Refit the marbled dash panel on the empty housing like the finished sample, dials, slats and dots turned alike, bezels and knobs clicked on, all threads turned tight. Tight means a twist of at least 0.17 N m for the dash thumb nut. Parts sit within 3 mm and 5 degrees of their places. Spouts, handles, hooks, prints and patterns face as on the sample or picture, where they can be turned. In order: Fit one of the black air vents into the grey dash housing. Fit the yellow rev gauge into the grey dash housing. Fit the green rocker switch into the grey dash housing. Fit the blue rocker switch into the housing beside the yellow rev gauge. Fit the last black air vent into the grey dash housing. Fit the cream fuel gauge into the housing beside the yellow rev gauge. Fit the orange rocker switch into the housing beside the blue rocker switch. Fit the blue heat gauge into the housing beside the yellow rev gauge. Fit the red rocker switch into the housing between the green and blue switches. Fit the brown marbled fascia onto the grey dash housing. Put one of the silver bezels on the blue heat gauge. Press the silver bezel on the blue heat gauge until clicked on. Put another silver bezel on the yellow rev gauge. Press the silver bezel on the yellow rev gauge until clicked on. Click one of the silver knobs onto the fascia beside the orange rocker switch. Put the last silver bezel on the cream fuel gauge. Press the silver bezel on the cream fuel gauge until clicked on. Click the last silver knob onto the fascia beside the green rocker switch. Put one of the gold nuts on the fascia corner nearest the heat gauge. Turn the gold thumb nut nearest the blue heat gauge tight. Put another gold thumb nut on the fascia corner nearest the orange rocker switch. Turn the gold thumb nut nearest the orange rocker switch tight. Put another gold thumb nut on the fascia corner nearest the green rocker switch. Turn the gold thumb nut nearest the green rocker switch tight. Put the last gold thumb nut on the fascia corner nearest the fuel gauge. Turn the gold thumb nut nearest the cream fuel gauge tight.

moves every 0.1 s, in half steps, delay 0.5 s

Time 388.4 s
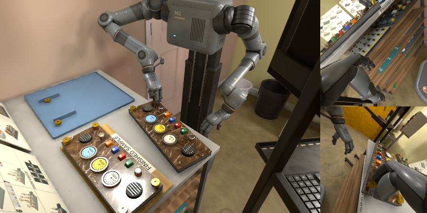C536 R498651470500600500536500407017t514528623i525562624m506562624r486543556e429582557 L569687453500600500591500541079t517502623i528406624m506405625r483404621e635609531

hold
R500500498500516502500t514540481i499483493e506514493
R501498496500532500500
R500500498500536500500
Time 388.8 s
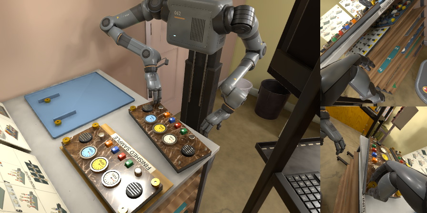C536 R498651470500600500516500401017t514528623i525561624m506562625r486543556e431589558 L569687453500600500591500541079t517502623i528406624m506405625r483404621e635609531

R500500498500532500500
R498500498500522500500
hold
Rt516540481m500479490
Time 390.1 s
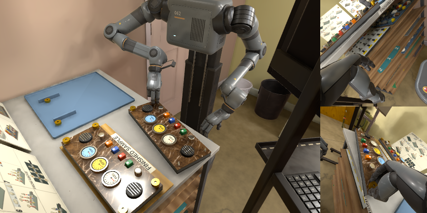C536 R499651470500600500485500401016t517530623i525559624m506564625r486543556e436598556 L569687453500600500591500541079t517502623i528406624m506405625r483404621e635609531

Rt498519490
Ri498479492m500494497
R501502504t500518490i498478491m500494497
Rt499516491i498478491m500495498r500501499
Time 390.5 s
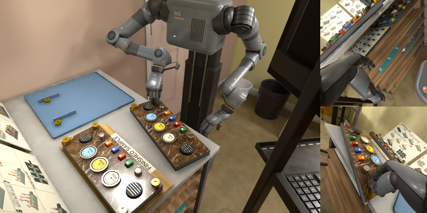C536 R498651469500600499464499407000t525550617i525558623m506546618r486543556e439603553 L569687452500600501591500541079t517502623i528406624m506405625r483404621e635609531

Rt498510495i499483494m500498500r500501498
R500500500500500500500t497503498i499487496m500501502r500501498
Rt497496501i499491498m500504503r500501498
R502500502t496489502i500495499m500507504r500501498
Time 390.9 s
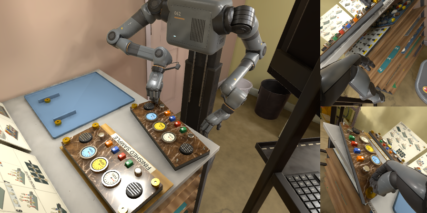C536 R498651469500600500463500407000t522552617i525559625m506544618r486543556e439604553 L569687452500600501591500541079t517502623i528406624m506405625r483404621e635609531

Rt497489503i500497500m500508504r500500501
Rm500506503r500499503
R502494502t497490503i500499500m500505502r500499504
R502484502t497484504i501507501m500511502r500499505
R500478502t497477503i501515501m500518501r500500507
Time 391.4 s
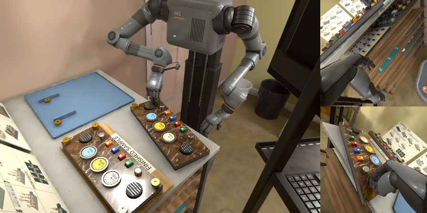C536 R498651469500600500463499407000t520549618i524558625m506544620r486543554e439604553 L569687453500600501591500541079t517502623i528406624m506405625r483404621e635609531

R500480502t498479502i502518500m500518500r500498508
R500488500t499484502i501510499r500498506
Rt500494501
R504500511500494500500t500499501i500500499
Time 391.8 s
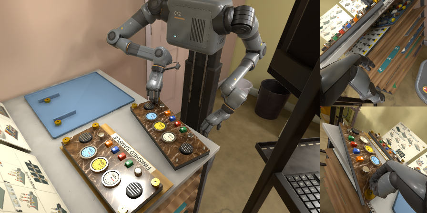C536 R498651468500600499463499407000t519545619i524557626m506551624r486543557e439604553 L569687452500600501591500541079t517502623i528406624m506405625r483404621e635609531

R511504531500486500500i500499499r500500501
R511504535500468500500
R506502520500444500500t500501500
R501502504500428500500e484468554
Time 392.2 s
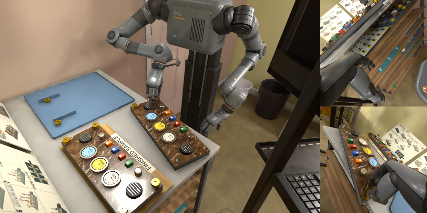C536 R498647469500600500463500407034t516522622i526573626m506571624r487541565e439603552 L569687453500600500591500541079t517502623i528406624m506405625r483404621e635609531

R498502500500424500500e503494560
R498500502500422500500e492476535
R500498502500422500500
R500498498500430500500
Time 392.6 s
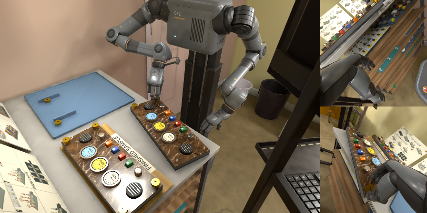C536 R500647473500600500475500403035t516520623i526573625m506572624r487540567e437600557 L569687453500600501591500541079t517502623i528406624m506405625r483404621e635609531

R498500498500440500500
R498500498500456500500
R500500500500476500500
hold
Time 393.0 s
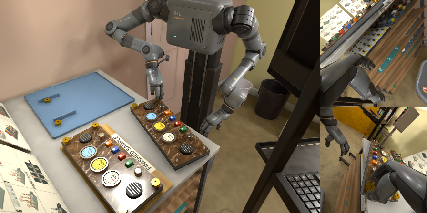C536 R500648474500600500529500404035t516521623i526573625m506572624r487540567e434594566 L569687453500600500591500541079t517502623i528406624m506405625r483404621e635609531

hold
hold
hold
hold
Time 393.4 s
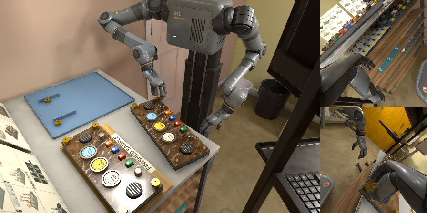C536 R500647474500600499567500426035t516521623i526573625m506572624r487540567e429582561 L569687452500600501591500541079t517502623i528406624m506405625r483404621e635609531

hold
R500500502
hold
hold
hold
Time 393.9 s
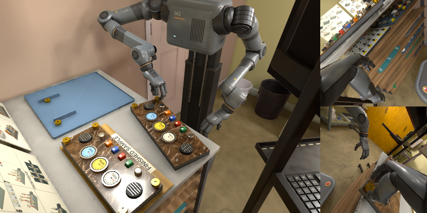C536 R500647474500600499570500429035t516521623i526573625m506572624r487540567e429581560 L569687453500600501591500541079t517502623i528406624m506405625r483404621e635609531

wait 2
R500494500
R500490500500498500500
R500496500500490500500
R500506502500476500500
R498508502502450500500
R498504500502424500500
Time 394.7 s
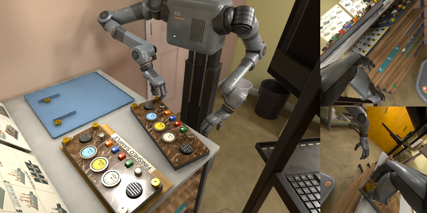C536 R500647474500600499570500428035t516521623i526573625m506572624r487540567e429581560 L569687453500600501591500541079t517502623i528406624m506405625r483404621e635609531

R498500498500408500500
R502498498500402498500
R502496500502400498500
R502498500502398500500
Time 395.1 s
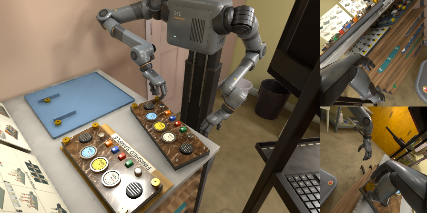C536 R500647475500600500579500438035t516521623i526573625m506572624r487540567e428578558 L569687453500600500591500541079t517502623i528406624m506405625r483404621e635609531

R502498498500398500500
R500498498500400500500
R500500500502416502500
R500500500502436502500
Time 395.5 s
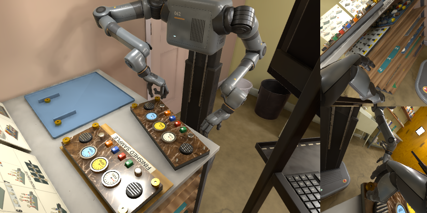C536 R499648474500600499600500501035t516521623i526573625m506572624r487540567e427572543 L569687452500600500591500541079t517502623i528406624m506405625r483404621e635609531

R500500500502462500500e518496467
R500500500500482500500
hold
hold
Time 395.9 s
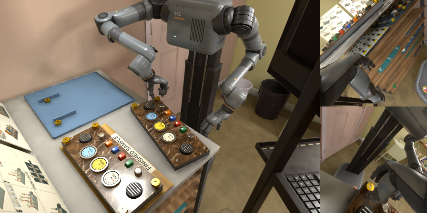C536 R499647474501600499574499567035t516521623i526573625m506572624r487540567e433575526 L569687452500600500591500541079t517502623i528406624m506405625r483404621e635609531

hold
R500512498t500504500i500495500m500496500
R500524498
R502520498t500504500i499495500m500496500
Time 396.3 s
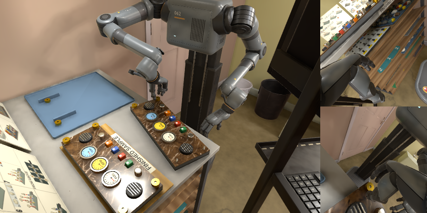C536 R499647474501600500555499584035t516521623i526573625m506572624r487540567e437575518 L569687453500600501591500541079t517502623i528406624m506405625r483404621e635609531

Rt500504500i499495500m500495500
R500502500i499495500
Rt500504500i500499500m500495500
Rt500499500m500495500
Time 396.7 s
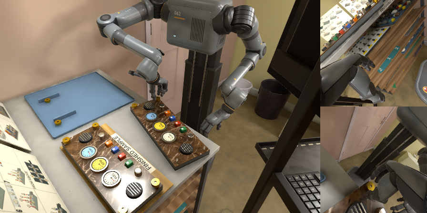C536 R499649474501600500555499583031t516523623i526570625m506570624r487540567e438576518 L569687453500600500591500541079t517502623i528406624m506405625r483404621e635609531

R500500500500502500500m500495500
R500500500500508500500t501507499i500494499m500498499
R500500500500518500500t502523494i499488497m500493496r500500497
R500500500500538500500t503530490i499484495m500489494
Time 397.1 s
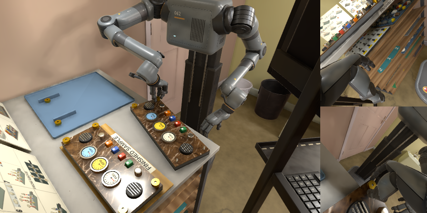C536 R499651474501600500555499583023t516526623i525566625m506565624r487540567e438577517 L569687453500600500591500541079t517502623i528406624m506405625r483404621e635609531

R500500502500554500500t504528490r500500497
R500500502500560500500t505528490i499483495m500488495r500500497e475494548
R502500500500556500500t508530488i499483494m500487494r500500497
R502502500500546500500t511533486i499483494m500485493r500500497
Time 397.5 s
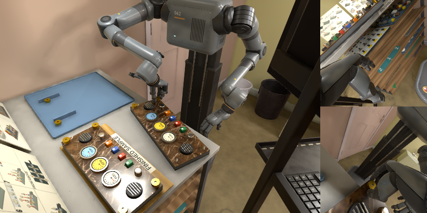C536 R499651474501600500559499581020t516527624i525565625m506562625r487540567e438577518 L569687453500600501591500541079t517502623i528406624m506405625r483404621e635609531

R500502498500536498500t513537484i499482493m500483492r500500497
R500500498500522498500t515538483m500482492
Rt517538483r500501497
Rm500482491
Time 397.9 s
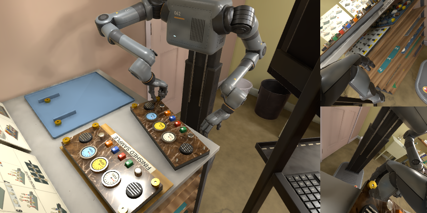C536 R499651474500600500585500553017t510529623i525562625m506562624r487540563e434577526 L569687453500600501591500541079t517502623i528406624m506405625r483404621e635609531

hold
Rt518538482i498482493m500482491r500501499
hold
Rt510521494i499490497m500491496
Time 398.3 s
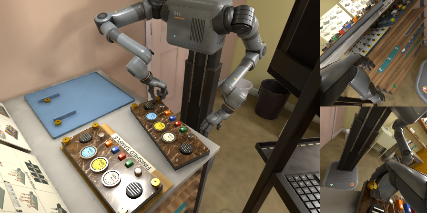C536 R499651474501600501594499534015t508530622i525561624m506562624r487540559e431577532 L569687453500600500591500541079t517502623i528406624m506405625r483404621e635609531

Rt499500500i500499500m500500501r500499500
R500500502t499499500i500500499m500501500
Rt500499500i500501500m500502500
Rt501499500i500502500m500502500
Rt501498500i500502500m500503500
Rt504493500i501507500m500508500r500500504
Rt507494501i501508500m500507500r500499505
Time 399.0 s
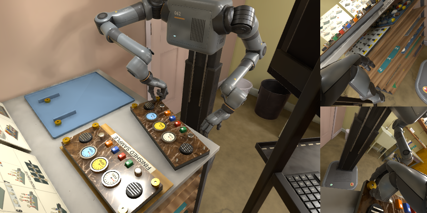C536 R500651474501600501594499534017t509529623i525562625m506562624r487542557e431577532 L569687453500600501591500541079t517502623i528406624m506405625r483404621e635609531

Rt507497501i500504500m500504500r500499506
Rt505501500r500500506
Rt502502500
hold
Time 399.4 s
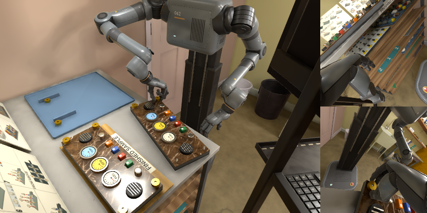C536 R500651474501600501594499533023t508526623i525565625m506565624r487541557e431577532 L569687453500600501591500541079t517502623i528406624m506405625r483404621e635609531

R500498500t501501500r500500501
R500494500
R500486500
R500474500
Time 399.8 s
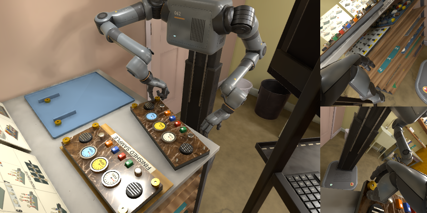C536 R500651474501600501594499533032t516522623i526571625m506571624r487540565e431577532 L569687453500600501591500541079t517502623i528406624m506405625r483404621e635609531

R502468500
R502466500
R500472502
hold
